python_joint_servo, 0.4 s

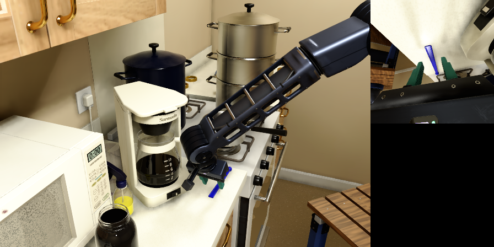R joints -87 40 -14 92 -17 67 132, 387 599 43, 33 -38 -87, 75 66 0, 45. Camera -391 991 672, 84 -32 -44, -37 -93 -1
arm.servo_j([-1.521, 0.698, -0.251, 1.603, -0.294, 1.172, 2.312])
arm.gripper.move(0.045)

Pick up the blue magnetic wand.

arm.servo_j([-1.522, 0.729, -0.248, 1.613, -0.292, 1.136, 2.327])
